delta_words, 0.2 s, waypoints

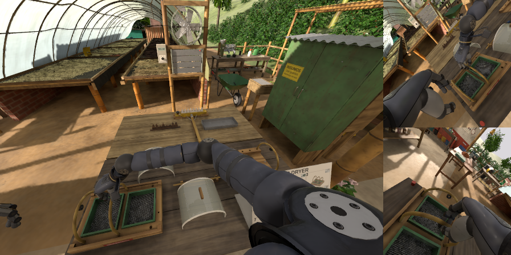R -349 585 248, -5 100 -1, -98 -5 -18, 6, tips 14 35 124, 23 56 125, 6 56 125, -10 43 56, -22 42 51. L -466 397 81, 0 100 0, -12 0 -99, 29, tips 15 -25 124, 24 -69 125, 6 -69 125, -10 -40 66, -22 -39 60. Base. Head -28 38. Camera 775, 0 62 78, 100 0 0

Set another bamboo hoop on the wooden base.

R down 14 tipaway 0 close 6t501513496i499494498m500494498r500500500l500500500 L right 0t500500500i500501500m500500500r500500500l500500500 B500500500
